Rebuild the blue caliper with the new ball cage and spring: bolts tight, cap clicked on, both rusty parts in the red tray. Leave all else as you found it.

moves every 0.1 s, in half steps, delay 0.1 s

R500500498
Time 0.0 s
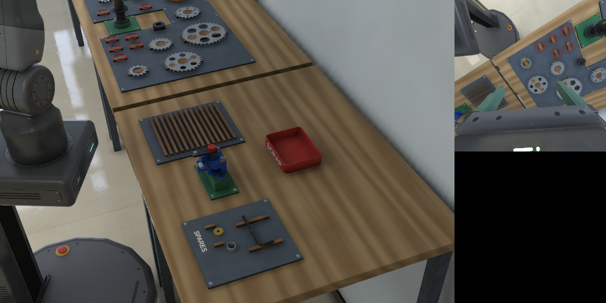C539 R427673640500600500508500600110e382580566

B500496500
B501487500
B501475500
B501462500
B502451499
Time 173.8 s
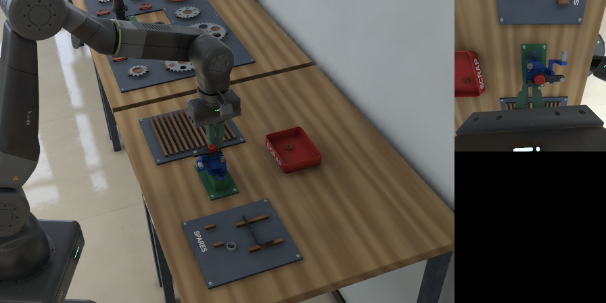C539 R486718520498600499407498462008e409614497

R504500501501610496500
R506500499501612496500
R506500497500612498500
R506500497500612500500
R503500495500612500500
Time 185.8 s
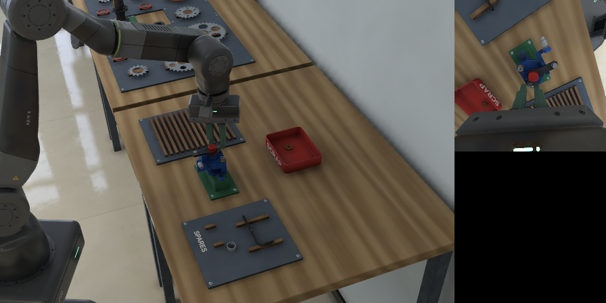C539 R486718521500600500400500498015e409614497

R493500497500432500500
R498500498502480500500
R502498500502540500500
R504498499500588500500
R506498499500610498500
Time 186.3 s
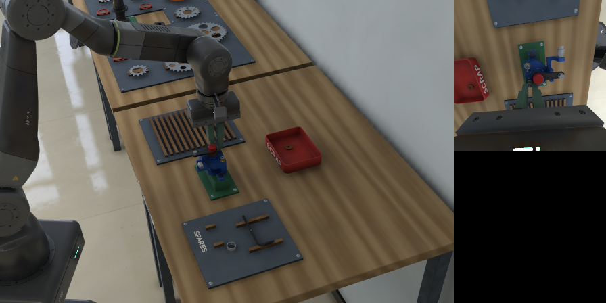C539 R486718521500600500401500489008e409614497

R506498497500614498500
R506498497500614500500
R503498495500612500500
R503498493500612500500
R503498493500606500510
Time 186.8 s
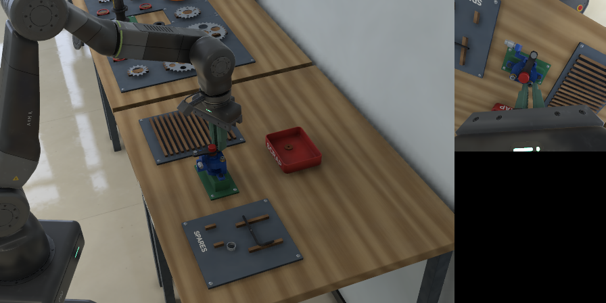C539 R488718520500600500441500581008e410615497

R499498494500566500506
R498498498500514500500
R496498501500456500500
R497498505500412500500
R495498505500392500500
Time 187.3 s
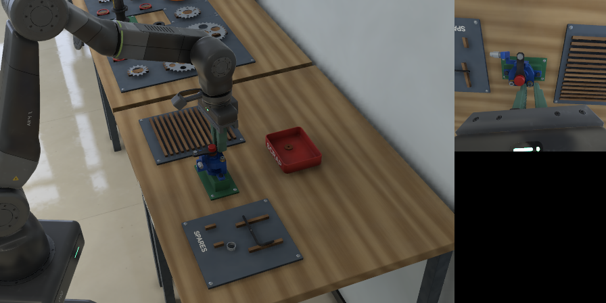C539 R488718520500600500438500578014e410615497

R492498503500388500500
R490498502500388500500
R490498500500390500500
R492500499500390500500
R491500497500396500486
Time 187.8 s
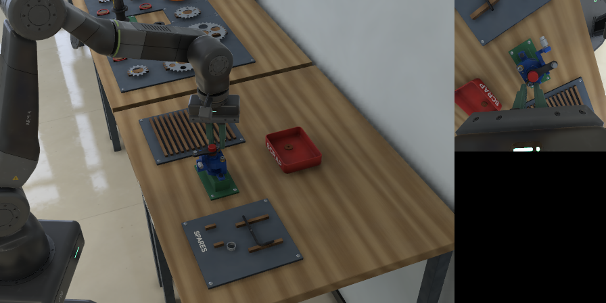C539 R486718521500600500400500498014e409614497

R493498497500432500500
R498498498502480500500
R502498500502540500500
R504498499500588500500
R506498499500610500500
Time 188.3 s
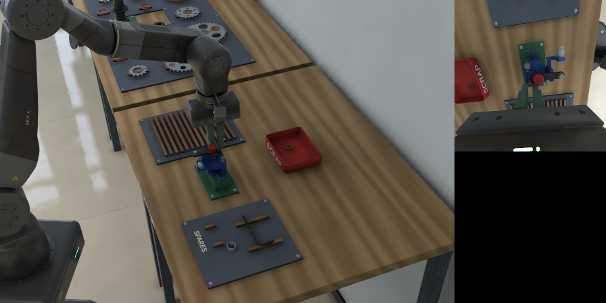C539 R486718521500600500401500489009e409614497

R506498497500612500500
R505498495500612500500
R503498495500614500500
R503498493500614500500
R501498494500606500500
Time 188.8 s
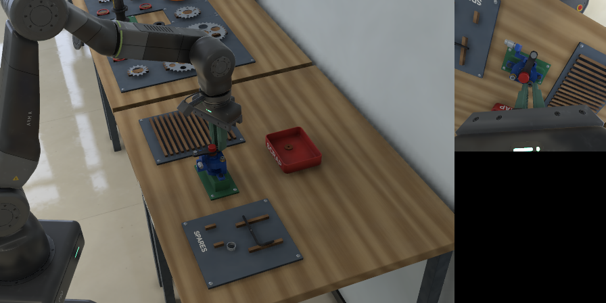C539 R488718520500600500433500574009e410614497

R499498494500566500500
R497498496500524500500
R498498498500504500500
hold
R498498498500500500510
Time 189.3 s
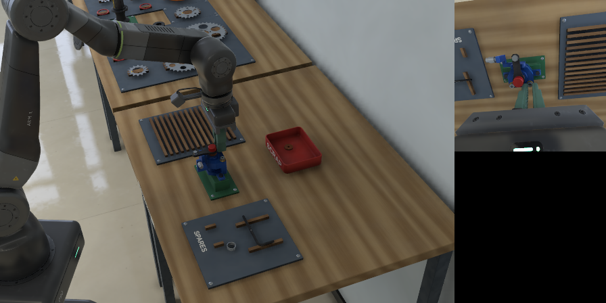C539 R488718519500600500467500595009e410615496

R498498498500498500506
R498498500500488500500
R496498503500452500500
R494498503500412500500
R492498503500394500500
R492498503500390500500
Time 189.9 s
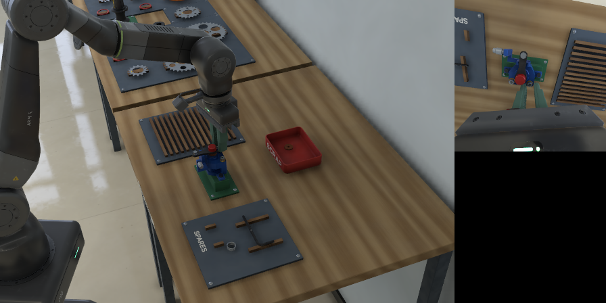C539 R488718520500600500437500578015e410615497

R492498501500388500500
R492498499500388500500
R492500499500390500500
R491500497500396500485
R493498497500432500500
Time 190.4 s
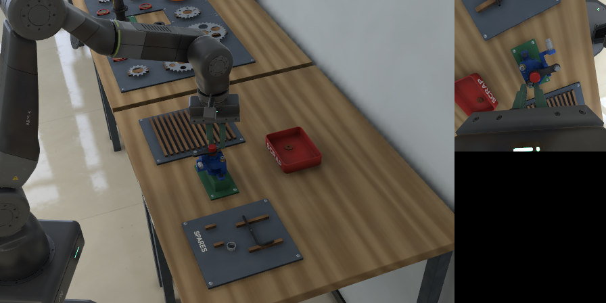C539 R486718521500600500401500487015e409614497

R498498498500480500500
R500498500500540498500
R504498499502588498500
R506498499502610500500
R506498497500614500500
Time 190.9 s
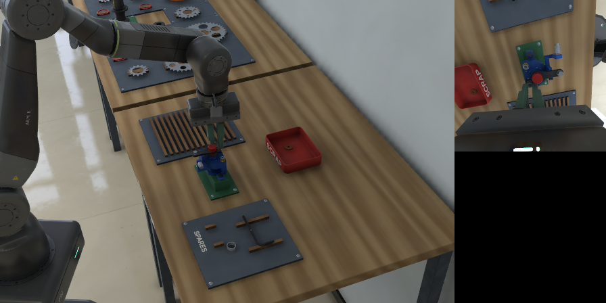C539 R486718521500600500401500489008e409614497

R506498497500614500500
R503498495500612500500
R503498493500612500500
R503498493500606500510
R501498496500566500506
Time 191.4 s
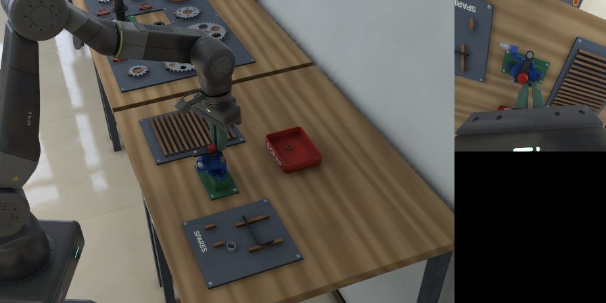C539 R488718520500600500441500580008e410615497

R500498498500514500500
R496500501500456500500
R494500503500412500500
R493498505500392500500
R492498503500390500500
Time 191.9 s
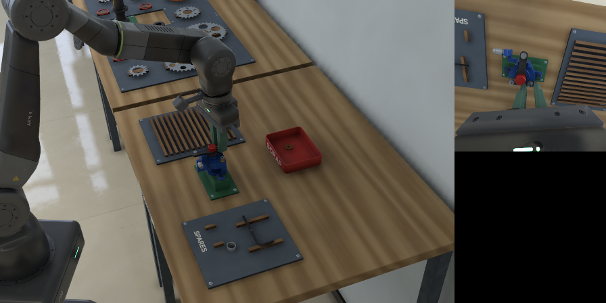C539 R488719520500600500438500578014e410615497

R492498501500390500500
R492498499502388500500
R490498500500388500500
R491498497500396500486
R493500497500432500500
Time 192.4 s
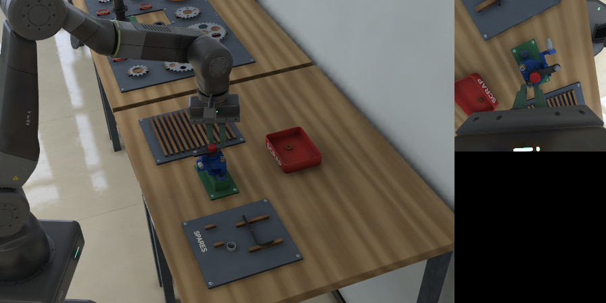C539 R486718521500600500401500487014e409614497

R498500498500480500500
R500498500500540500500
R504498499500588500500
R506498499500610498500
R506498497500614498500
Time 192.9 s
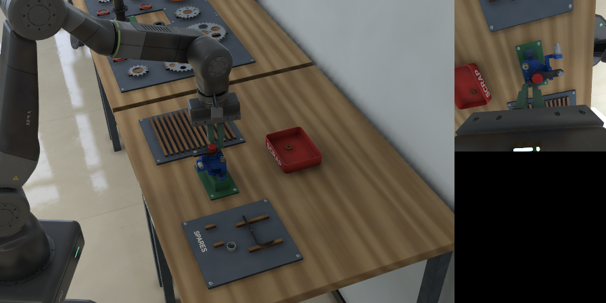C539 R486719521500600500400500500009e410614497

R506498497502614500500
R505498495502612500500
R503498493500612500500
R503498493500606500510
R501498496500566500506
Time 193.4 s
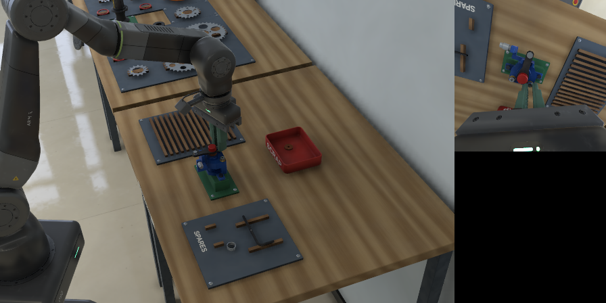C539 R488719520500600500441500581009e410615497

R500498498500514500500
R496498501500456500500
R494498503500412500500
R493498505500392498500
R492498503500388498500
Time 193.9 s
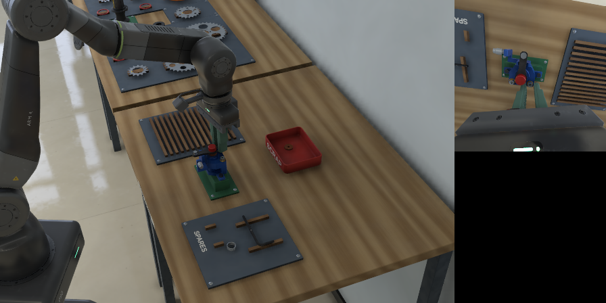C539 R488719520500600500438500578015e410615497

R492498501500388500500
R492498499500390500500
R490500500500390500500
R489498498500396500485
R493498497500432500500
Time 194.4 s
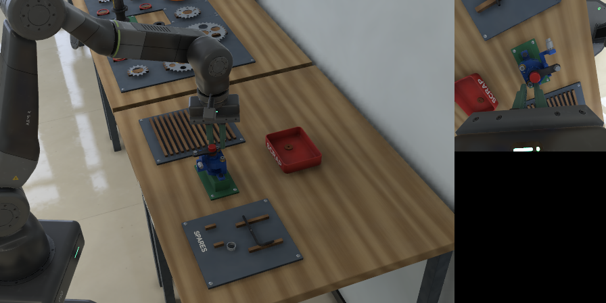C539 R486719521500600500401500487015e409614497

R498498498500480500500
R502500500500540500500
R504498499500588500500
R506498499500610500500
R506498497500612500500
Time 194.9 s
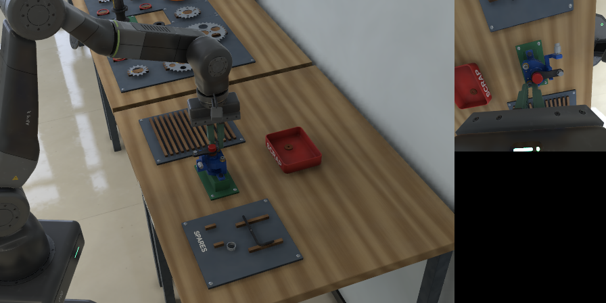C539 R486719521500600500401500489008e409614497

R505498495500612500500
R505498495500614500500
R503498493500614500500
R503498493500606500510
R499498494500564500506
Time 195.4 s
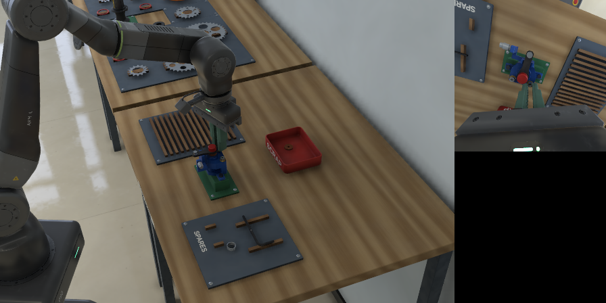C539 R488719520500600500449500586008e411615497

R498498498500514500500
R496498501500456500500
R494498503500412500500
R494500503500392500500
R492500503500390500500
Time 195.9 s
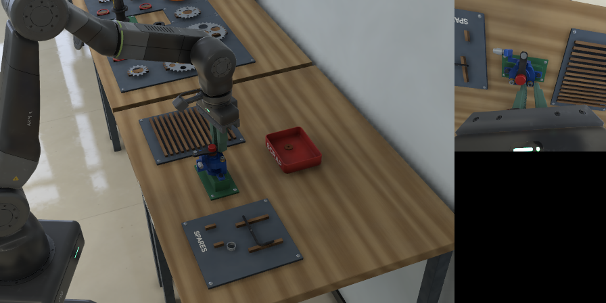C539 R488718520500600500438500578014e410615497

R492498503500390500500
R492498501500388500500
R489498498500388500500
R491498497502396500486
R493498497502434500500
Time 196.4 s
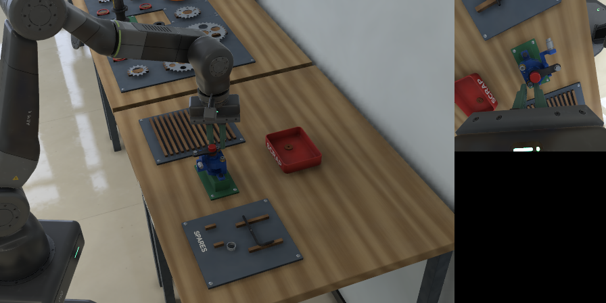C539 R486719521500600500403500477014e409614497

R498500498500480498500
R500498500500540498500
R504498501500588500500
R506498499500610500500
R506498499500612500500
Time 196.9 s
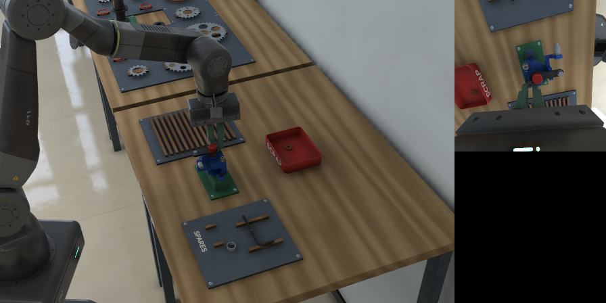C539 R486719521500600500400500500009e410614497

R506498497502612500500
R505498495502614500500
R503498493500614500500
R503498493500606500500
R501498496500566500500
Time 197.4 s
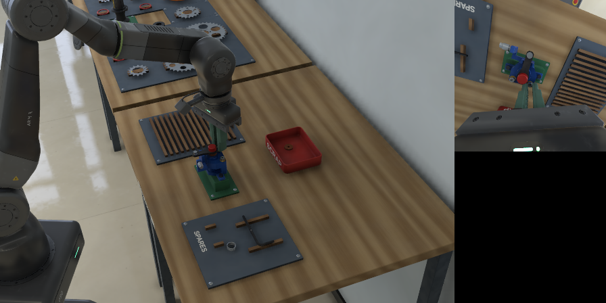C539 R488719520500600500449500586009e410615497

R500498498500524500500
hold
hold
R498498498500498498510
R498498500500490498506
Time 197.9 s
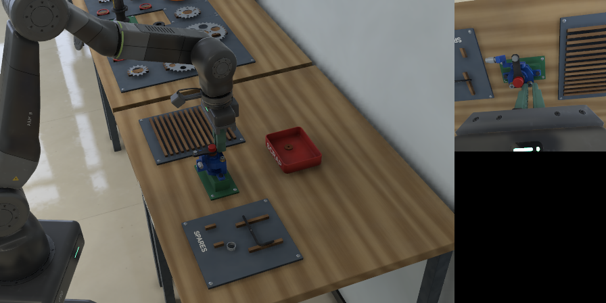C539 R488719519500600500467500594009e411615497

R496498503500452500500
R495498505500412500500
R494498503500392500500
R492498501500390500500
R492498501500390500500
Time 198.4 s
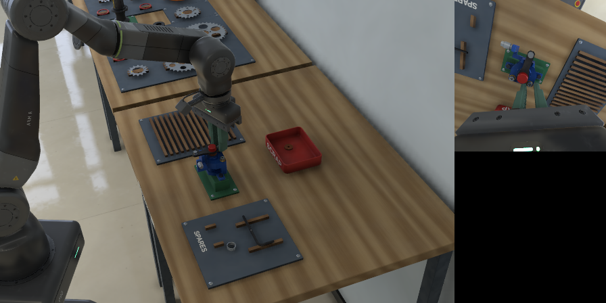C539 R487719520500600500417500555015e410614497

R492500501500390500500
R492500499500388500500
R491498497500396500485
R493498497500432500500
R496498499500480500500
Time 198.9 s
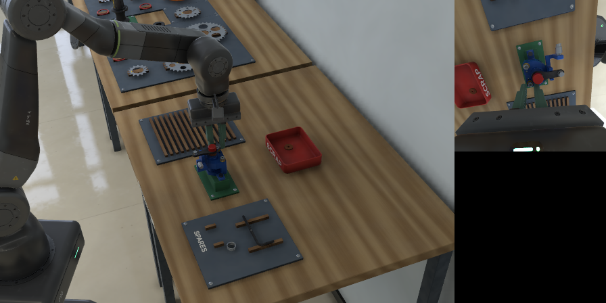C539 R486719521500600500405500469015e409614497

R500498500500540498500
R504498499500588498500
R506498499500610500500
R506498497502614500500
R506498497502612500500
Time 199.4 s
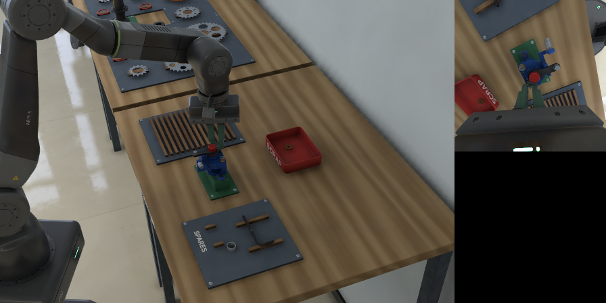C539 R487719521500600500402500521009e410614497

R505498495500612500500
R503498493500614500500
R503498493500606500510
R499498496500564500506
R498498498500514500500
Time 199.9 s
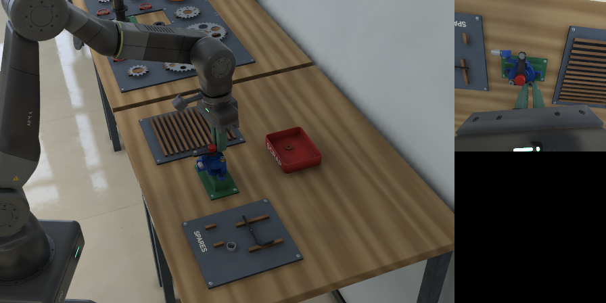C539 R488719520500600500457500590009e410615497

R496498501500456500500
R494498503500412500500
R494500503500392500500
R492500503500390500500
R492498503500390500500
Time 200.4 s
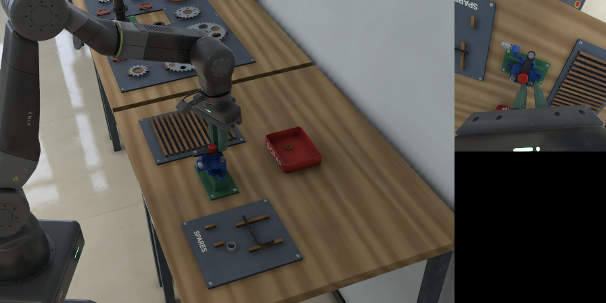C539 R487719520500600500417500555015e410615497

R492498501500390500500
R489498498500388500500
R491498497500396500485
R493498497500432500500
R498500498500480500500
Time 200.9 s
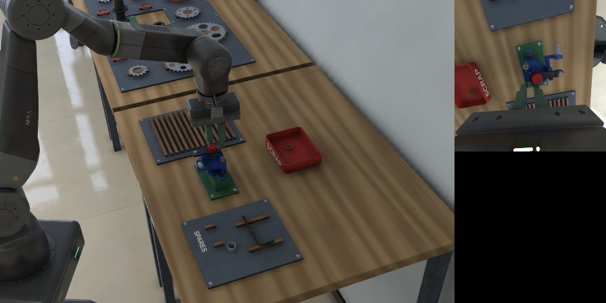C539 R486719521500600500405500469015e409614497

R500498500502540500500
R504498499502588500500
R506498499500610500500
R506498497500614500500
R506498497500614500500
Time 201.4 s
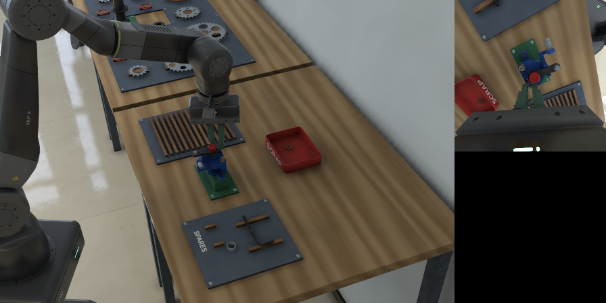C539 R487719521500600500401500510009e410614497

R505498495500612500500
R503498493500612500500
R503498493500606500510
R501498496500566500506
R498498498500514498500
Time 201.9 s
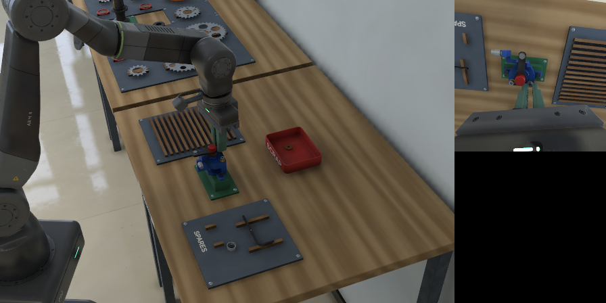C539 R488719520500600500457500590009e411615497

R496498501500454498500
R494498503500412500500
R494500503500394500500
R492500503500390500500
R492498501500388500500
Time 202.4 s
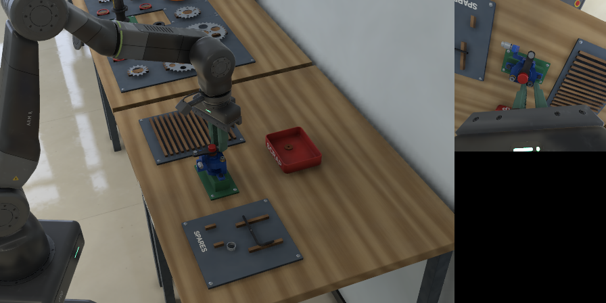C539 R487719520500600500417500556015e410614497

R492498501500388500500
R490498500500388500500
R489498498500396500485
R493498497500434500500
R498498498500480500500
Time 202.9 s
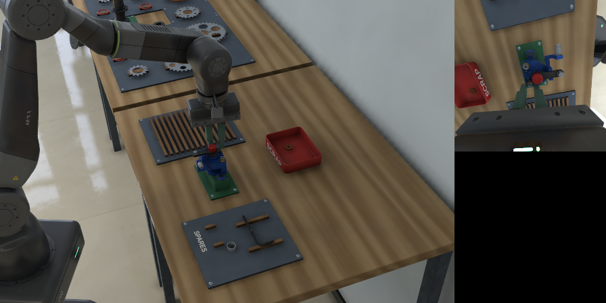C539 R485719521500600500407500463015e409614497

R502500500500540498500
R504500499500588498500
R506500499500608500500
R506500497500612500500
R505500495500614500500
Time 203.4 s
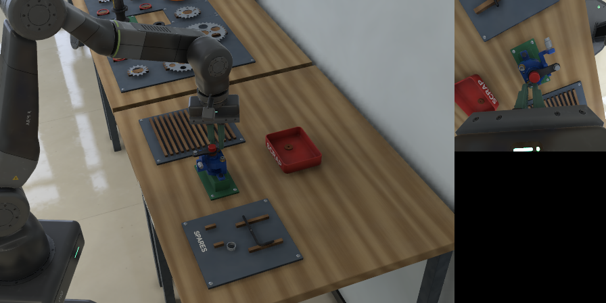C539 R487719521500600500400500510009e410614497

R505500495502614500500
R503500493502614500500
R501500494500606500510
R499500494500564500506
R498500498500514500500
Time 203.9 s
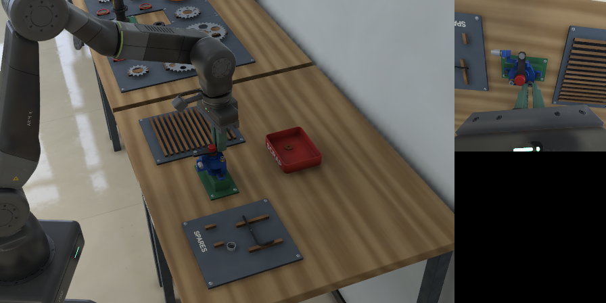C539 R488719520500600500457500590009e411615497

R496500501500456500500
R497498505500412500500
R495498505500392500500
R492498503500390500500
R492498501500390500500
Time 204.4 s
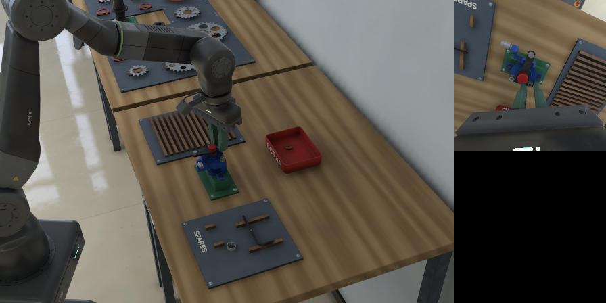C539 R488719520500600500423500564015e410615497

R492498499500388500500
R490498500500388500500
R491498497500396500485
R493498497500432500500
R498498498500480500500
